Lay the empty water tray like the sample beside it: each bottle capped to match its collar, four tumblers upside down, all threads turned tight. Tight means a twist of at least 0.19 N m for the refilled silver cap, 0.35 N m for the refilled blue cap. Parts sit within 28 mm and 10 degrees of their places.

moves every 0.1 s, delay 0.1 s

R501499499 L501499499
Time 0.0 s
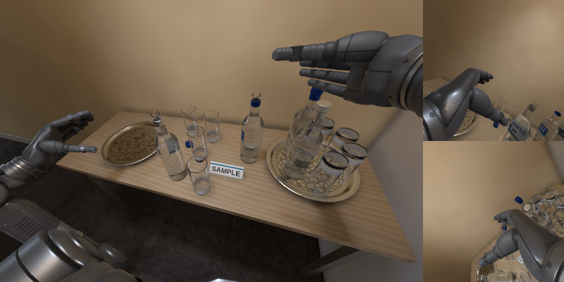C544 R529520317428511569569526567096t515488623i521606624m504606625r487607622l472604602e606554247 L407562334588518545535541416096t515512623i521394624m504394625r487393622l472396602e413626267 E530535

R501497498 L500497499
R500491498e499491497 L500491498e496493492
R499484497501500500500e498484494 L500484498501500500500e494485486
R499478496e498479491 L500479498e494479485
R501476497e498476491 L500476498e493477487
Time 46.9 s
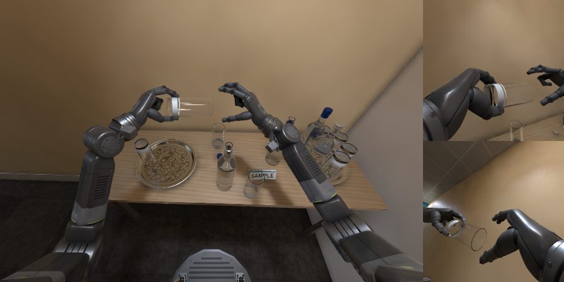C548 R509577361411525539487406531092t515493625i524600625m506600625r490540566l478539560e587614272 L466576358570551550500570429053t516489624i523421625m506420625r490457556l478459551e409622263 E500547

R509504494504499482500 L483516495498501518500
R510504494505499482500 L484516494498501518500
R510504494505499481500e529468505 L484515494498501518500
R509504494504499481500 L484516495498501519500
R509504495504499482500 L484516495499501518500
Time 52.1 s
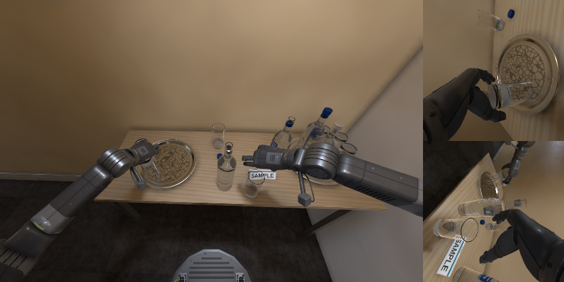C548 R542623332511585552402500520092t515493625i524600625m506600625r490540566l478539560e625575262 L425637353458582538431499427084t514503624i524404626m506403625r490459562l478460556e383606256 E500547

R497514487499501500500 L500469500r500500502l500500502
R498506494 L500476500r500500502
L500484500
Lt501499500r500500502l501500501
L500497500r500501501
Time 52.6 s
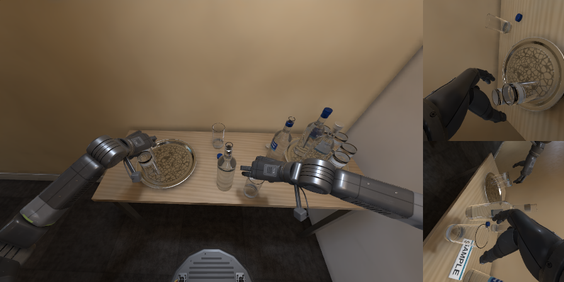C548 R541629327511585551402500522092t515493625i524600625m506600625r490540566l478539560e625578259 L425625353458582538431499427085t514504624i524403626m506403625r490459565l478461559e381603260 E500547

hold
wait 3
R500500501 L499501500
L499501501
R500500501
hold
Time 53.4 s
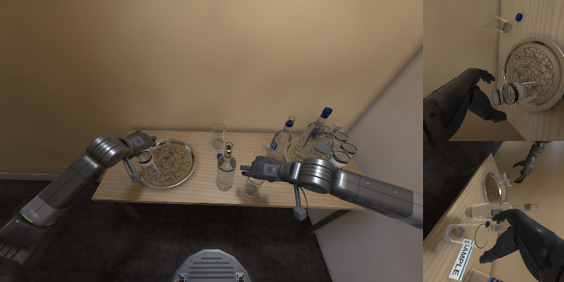C548 R541629327511585551402500522092t515493625i524600625m506600625r490540566l478539560e625578259 L425626354458582538432498427084t515503624i524403626m506403625r490460566l479461559e381602260 E500547

hold
R500505500t500502500i500496500m500497500
R500513500t500504500i500494500m500495500
R500521499i500494500m500495500
R500525499t499504500m500495500
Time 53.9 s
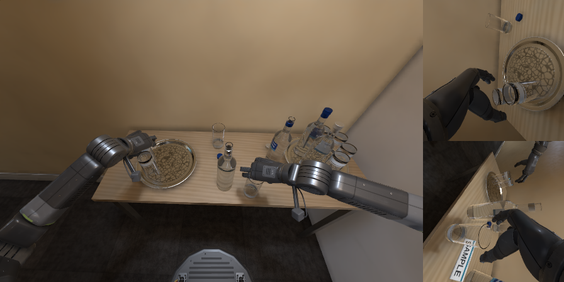C548 R541633327511585551402500522085t516496625i524595625m506597625r490540566l478539560e624579259 L425626354458582538431499427084t515503624i524403626m506403625r490460566l479461559e381602260 E500547

R500523499t499504500
R500517499i500497500
R500508500t500513501i500493501m500494500r500501498l501501498
Rt501500500i500499500m500499500r500501500l501500500
Rt500498499i500503500m500501500
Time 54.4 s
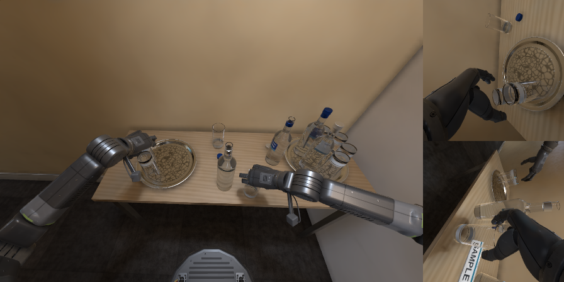C548 R541642327511585551402500522069t515505625i524589626m506590625r490540565l479539559e623584258 L425626354458582538431499427084t515503624i524403626m506403625r490460566l479461559e381603260 E500547

Rr500500501l500500501
Rt500500499i500497500m500497500 Lt500503500i500497500m500498500
Rt500505500m500495500
Rt500506500m500495500
Rt500506500i500495500m500495500
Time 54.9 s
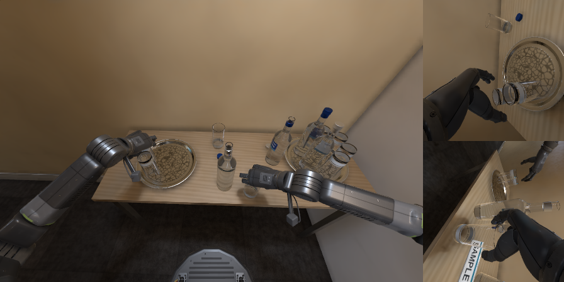C548 R541642327511585551402500522069t515504624i524588625m506589625r490541566l479539559e623584258 L425626354458582538431499427089t515505624i524401626m506402625r490460566l479461559e381602260 E500547

Rt500505500m500495500
Rt500505500i500495500m500495500
Rt500500501i500495500m500495500
Ri500495500m500500499
Rt500511500i500497500m500496499
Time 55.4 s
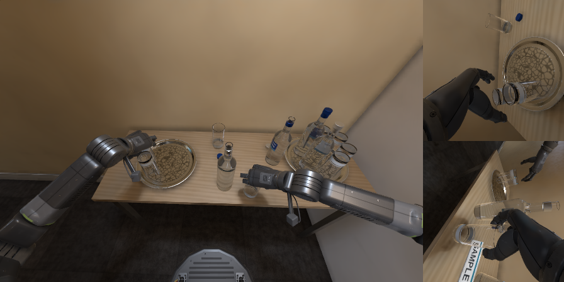C548 R541642327511585551402500522061t515507625i524583626m506583626r490541566l479539559e623584258 L425626354458582538431499427089t515506624i524400626m506401625r490460566l479461559e381602260 E500547

Rt502532495i499490499m500488498r500500497l500500498
Rt504547487i498480497m499479495
Rt504548484i498476495m499476493r500500497l501500497
Rt504548484i498474495m499473492r500500497
R499497500m500473492r500500497l501501498 L501498500500500498500
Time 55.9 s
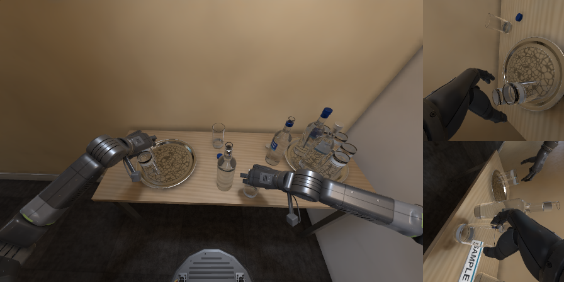C548 R541642327511585551402500522056t515512625i524583625m506583625r490541563l479539557e623584258 L425626354458582538431499427089t515506624i524400626m506401625r490460566l479461559e381602260 E500547

R500493500r500500497l501501498 L503495500500500495500
R500483501500500501500r500500497l500500498 L506490501501499491500
R501475503499501502500l500500498 L508487502502499488500
R502470508497502506500r500501497l500500498 L509486502502499486500
R502471515495502510500 L509485503502499485500
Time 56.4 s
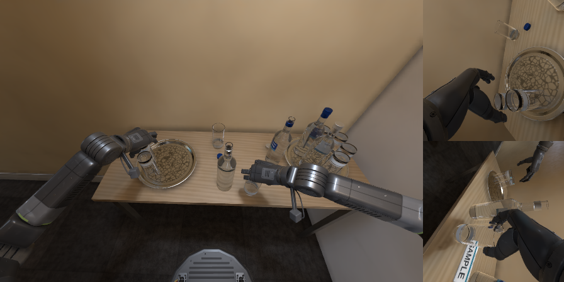C548 R541635328510586550403498523056t515512625i525582625m506583625r490540559l479540553e624581259 L429622354470587539433510427089t515506624i524400626m506401625r490460566l479461559e381603260 E500547

R504475521494502514500l500501498 L510485503502499485500
R505479524492503516500 L510485503502499485500
R506480526492504517500t505548483i497474495r499501499 L510485503502499484500
R505480526492504517500 L509486502502499485500e506508497
R505481525492504517500 L509486502502499485500e507509497
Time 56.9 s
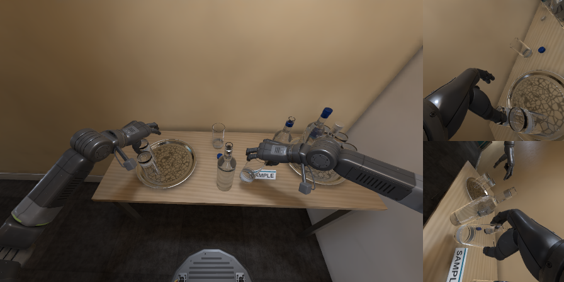C548 R543623340488591539408475529056t515512625i525582625m506583625r490542557l478541551e625574261 L435614356495591542440530426089t515506624i524400626m506401625r490460566l479461559e381604258 E500547

R504481525492503517500 L510486502502499485500e506507498
R504480525492503518500 L510486502502499485500
R504480525491504518500 L509486502502499485500
R504481524491504517500 L509487503502499484500
R500482522492503517500 L510489504502499484500
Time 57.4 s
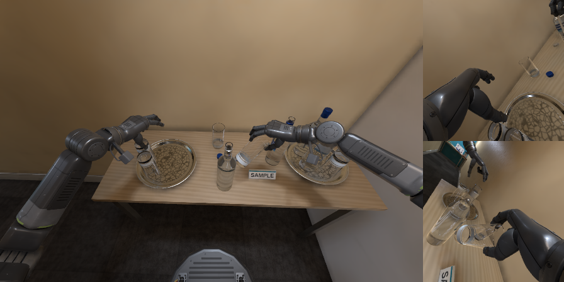C548 R544613353461588527422453541056t515512624i524582626m506583625r490542556l478541551e622577266 L441607357519587545453548426089t515506624i524400626m506401625r490460566l479461559e385608257 E500547

R491484519492503517500e488511514 L510491504502499485500
R481486516492504517500e487511515 L510492505502498485500
R473487513492504517500e485514514 L510493505502499485500
R467489510492504518500e482517513 L510494505502499484500
R465490509492504518500e481517513 L509493505502499484500
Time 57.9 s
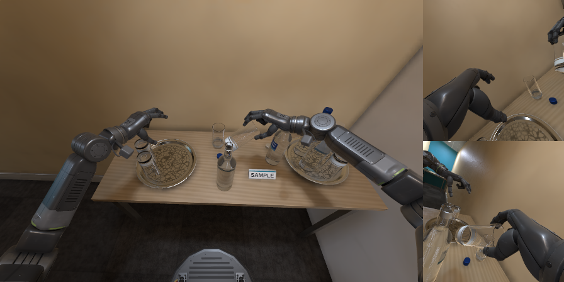C548 R535606362436575517442438553056t515511624i524581626m506582625r490542556l478541551e615584273 L448602360542577548470562427089t515506624i524400626m506401625r490460566l479461559e390613256 E500547

R465490509492504517500 L509494505502499485500
R464490508492503517500 L510494505503499485500
R465490508492503517500 L511493505503498485500
R465490508492504518500 L511493505502499485500
R465490508492504517500 L511494505502499485500
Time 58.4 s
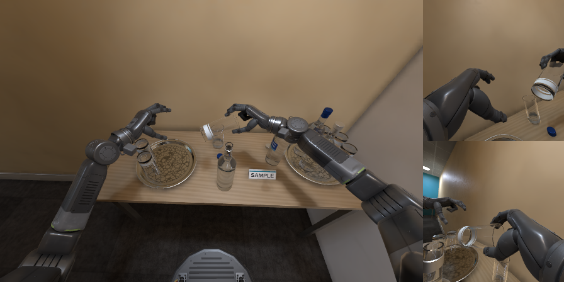C548 R515600368417554512466433566055t514511624i524581626m506582625r490542556l478541551e604594280 L454598364561560552491570429089t515506624i524400626m506401625r490460566l479461559e399619255 E500547

R466491508492503516500 L510494505502499485500
R468490507493503516500 L510494504502499486500
R476493505494503512500e473519502 L507496503501499490500
R485495502496502508500 L505497501501499494500
R494496500 L503497499501500497500
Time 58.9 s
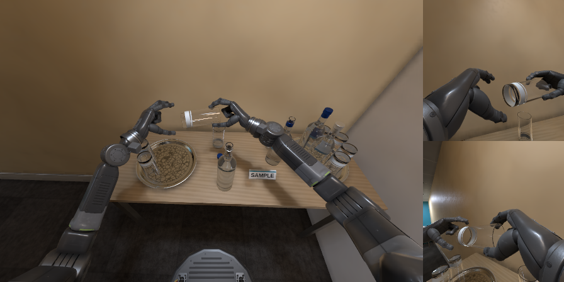C548 R499596372406532512488436576055t514511624i524581626m506582625r490542556l478541551e589604284 L459596366572543554509572431089t515506624i524400626m506401625r490460566l479461559e407623255 E500547

R498497499500500502500
Rt507549484r500501499l500501500
R501499499
hold
L500499499
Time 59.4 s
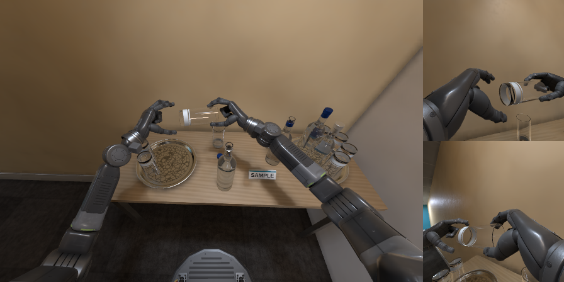C548 R498596372405530512489436576055t514511624i524581626m506582625r490543556l478542551e586606284 L460595367573542554510572431089t515506624i524400626m506401625r490460566l479461559e407623255 E500547

R500497498
R500497497
hold
hold
Rt508549483i497475495m499475493
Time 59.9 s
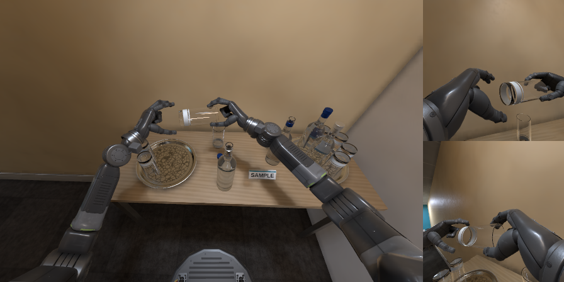C548 R498595372405530512489436576055t515511624i524581626m506582625r490543556l478542551e587606283 L460595367573542554510572431089t515506624i524400626m506401625r490460566l479461559e407623255 E500547

hold
L505498499500499500500t500494500i500504500m500505500
L513497499
L521497499500499500500t500495500m500505500
Rt504549483 L525498501500499500500i500503500
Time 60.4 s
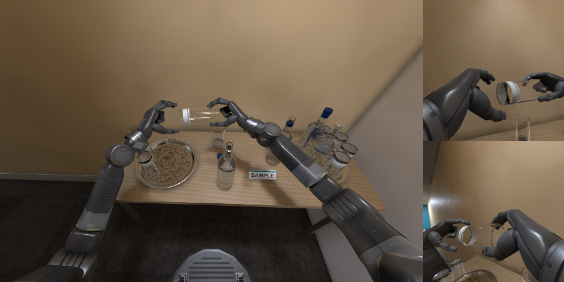C548 R498595372405530512489436576055t518511625i523581626m505581625r490543556l478542551e587606283 L463595367572542555510572431080t515500624i524404626m506406625r490460566l479461559e410625256 E500547

L524498502t500497500i500499500
L518498502t500490501i500503501m500504500r500499499l500500499
Rt503549483m501476493 L511498501t499500500i500502500m500501500r499500500l500500501
Lt500502500l500500501
Li500501499r500500501
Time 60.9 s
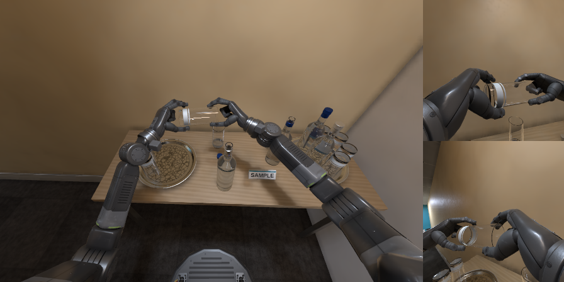C548 R498595372405530512489436576055t517511624i523581626m506582625r490543556l478542551e586606283 L472595368572542555511572431072t515495625i523408626m506409625r490460566l479461559e421627258 E500547

Lt500502500
hold
hold
hold
L500499498
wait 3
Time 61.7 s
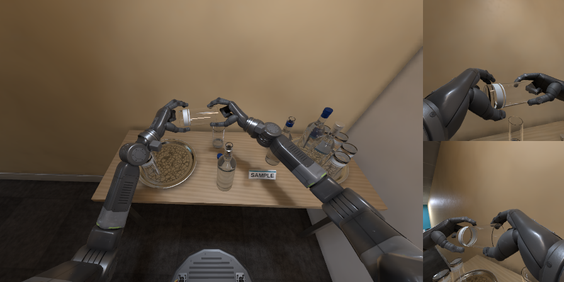C548 R498595372405530512489436576056t515511624i524581626m506582625r490543556l478542551e587606283 L472595368572542555511572431075t515499625i523408625m506408625r490460566l479461560e421628258 E500547

Lt500496500i500505500m500505500
hold
Lt500496500i500505500m500505500
Lt500496500i500505500m500505500
Lt500496500i500505500m500505500
Lt500496500i500505500m500505500
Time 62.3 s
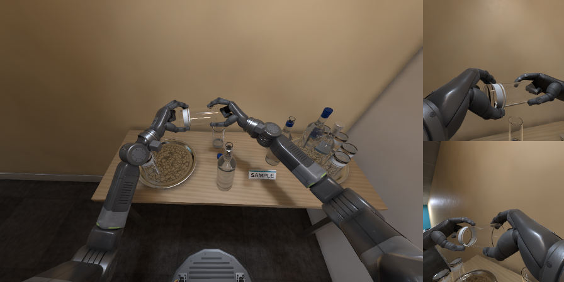C548 R498595372405530512489436576056t515511624i524581626m506582625r490543556l478542551e587606283 L473595368572542555511572431063t515493625i523415625m506415626r490460566l479461560e421628258 E500547

Lt500496500i500505500m501505500
Lt500501500i500505500m501505500
Lt500501500i501500500m500501500
Lt501481498i500507499m500508498r500500498l500500499
Lt502462492i499515497m499515495r500500497l500500497
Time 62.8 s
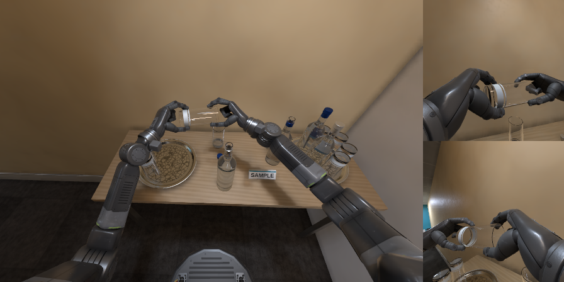C548 R498595372405530512489436576056t515511624i524581626m506582625r490543556l478542551e587606283 L472595368572542555511572431058t515493625i524420625m506419626r490460566l479461560e421628258 E500547

Lt504450485i498524495m499522493l501500497
Lt504453486m499523493r500500497
Lt504451484i497527494m500526492r500500497l501499498
Lr500500497l500500498
Li497526494r500500497l500500498
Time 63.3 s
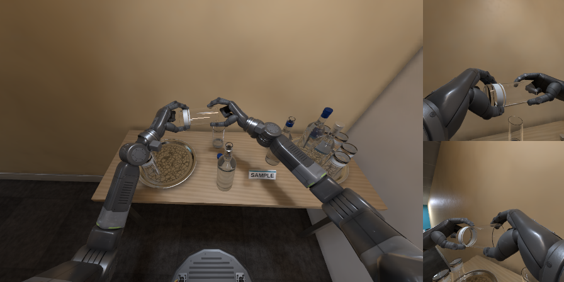C548 R498595372405530512489436576056t514511624i524581626m506582625r490543556l478542551e587606283 L473595368572542555511571431053t516489625i524421625m506421625r490460562l479460556e421628258 E500547

Lr500500497l500500498
R500499499t503527496i498488499m500487498
Rt501500500i500499500m500499500 Lt504450483r500499497l500499498
Rt500499500i500501500m500501500
Rt500499500i500502500m500501500
Rt501500500i500502500m500502500 Lr499499499l500499499
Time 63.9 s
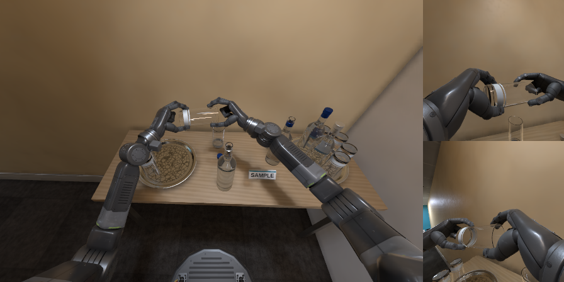C548 R498595372405530512490436576060t514508624i524582626m506583625r490543556l478542551e586606283 L473595368572542555511571431053t515489625i524422625m506421625r490459557l479459553e421628258 E500547

Rt501499500i500503500m500503500
Rt501492499i500508500m500509500r500499504l501498502
Rt500490499i500513499m500513500l500499503 Lr500498499l500499499
Rt500488500i500516500m500516500r500498507l501498505
Rt500491500l500500504
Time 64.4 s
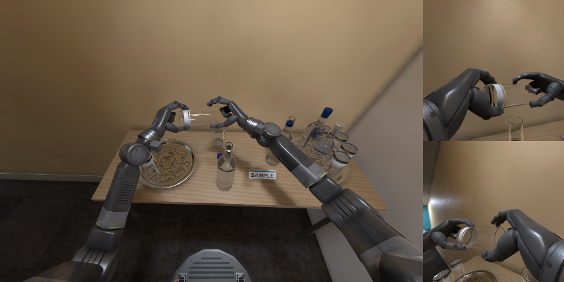C548 R498595372405529512490436576075t515501624i524591626m506592625r490542559l478541553e586606283 L473595368572542555511572431053t513489625i524422625m506421625r490458556l478458551e421628258 E500547

Rt500495501i500504500m500505500r500501503l500500502
Rt500499500i500498500m500499500r500500502l500500502
Rr500500502
Ri500501499 Lt508450483
Rl501500501
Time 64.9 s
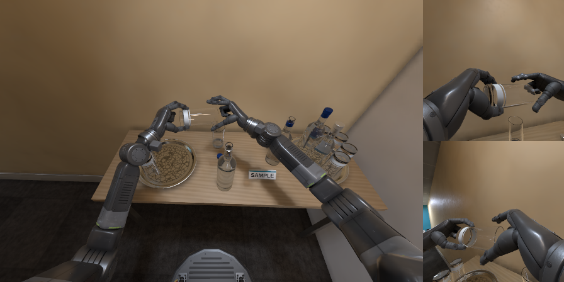C548 R498595372405530512490436576092t514492624i524597627m506601625r490541564l478540558e586606283 L473595368572542555511572431053t513489625i524422625m506421625r490457556l478458551e421628258 E500547

Rr500499501
hold
Rl500499501
R503499499
R508499500
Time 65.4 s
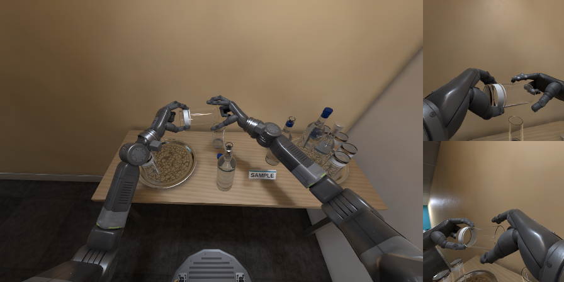C548 R498595372405530512490436576090t515494624i523596627m506601625r490540566l479540559e586606283 L473595368572542555511572431053t515490625i524422625m506421625r490457556l478458551e421628258 E500547

R516499502501500499500 L498498498
R524499503502500497500 L494498497500499501500
R524499504503499494500 L490500495499499504500
R515499503505497490500 L487502492497499508500
R506499502508497486500 L487503490495498512500
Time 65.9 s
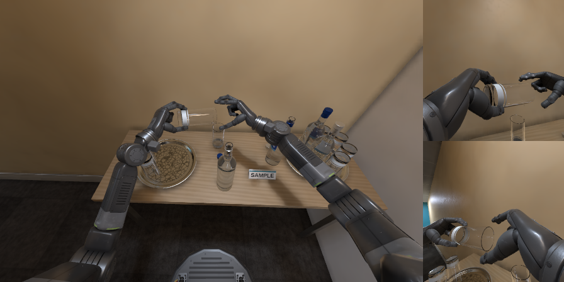C548 R507596373407534512486435575090t515493624i523596627m506601625r490540566l478539559e590604282 L470595367570545555509571431053t515490625i524422625m506421625r490457556l478458551e420627257 E500547

R502500502509497484500 L489504490494497515500
R501499501509497483500 L490505489493496517500
R501499501509497483500e510477511 L491505489493496517500e500499503
R501499501509496484500 L492505490493496517500e499498505
R500500501509496484500 L493506490493497517500e496497507
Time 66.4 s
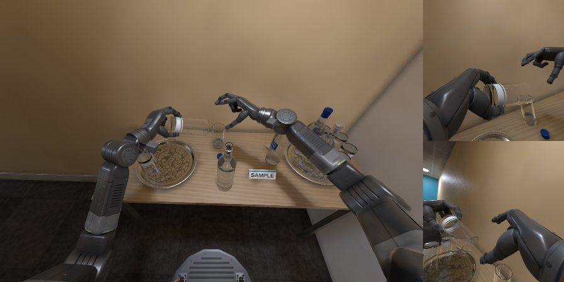C548 R509597375419557514462432563090t515493624i523596627m506601625r490540566l478539559e596594288 L464599362551568552494564423053t516490625i524422625m506421625r490457556l478458551e418627257 E500547

R500500501509497483500 L492506490493497517500
R499500501509497483500 L492506490493497517500
R499500501509497484500 L492507490494497518500
R500501501509496484500 L493508491494497517500
R500502501509496483500 L493510492493497517500
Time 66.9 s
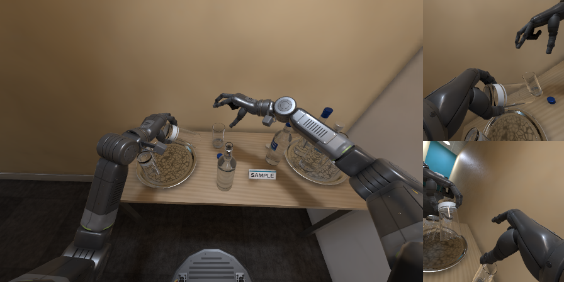C548 R510599376439576520439438549090t515493624i523596627m506601625r490540566l478539559e598584293 L458604357523586545481549415053t516490625i524422625m506421625r490457556l478458551e415625261 E500547

R500504502509497483500e500481509 L493512493493497517500
R500506503509497484500e499482509 L493514493493496517500
R500507504509497484500 L493515494493496517500
R499508504509496483500 L493516494493497518500
R499508504509496483500 L492516494493497517500
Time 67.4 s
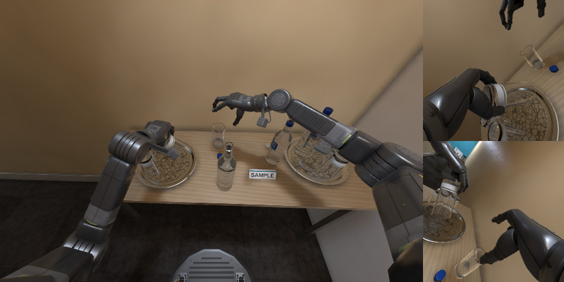C548 R511602379463588531419453535090t515493624i523596627m506601625r490540566l478539559e597575297 L453612353491594534474531408053t517490625i524422625m506421625r490457556l478458551e413622266 E500547

R499509504509497484500 L492516495493497517500
R499509503509497484500 L493517495493497517500
R499509503509496483500 L493516495493497517500t503450483m499524492
R499509504509496483500 L493515494494497516500
R499509504509497484500 L494513495495497514500
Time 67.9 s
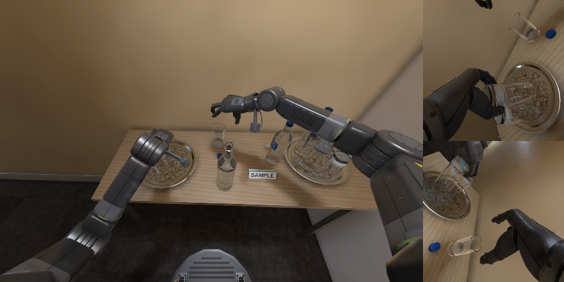C548 R512608382488589543406476523090t515493624i523596627m506601625r490540566l478539559e594569301 L448622350459589521473510404053t517489625i524422625m506421625r490457556l478458551e414621269 E500547

R500509503509497485500 L496509496496498510500
R500507502508497487500 L498504498498499505500
R500505502505498491500
R500502501503499495500
Re498495502 L501498499500500500500
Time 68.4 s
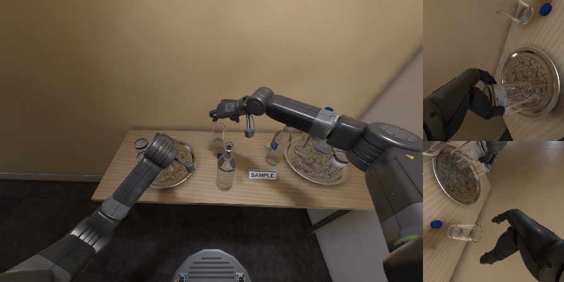C548 R513612385507583555401498516090t515493624i523596627m506601625r490540566l478539559e590567304 L445627349445582514475500403053t517489625i524422625m506421625r490457556l478458551e414620271 E500547

R500499498
Lt502450483
hold
hold
L500502498
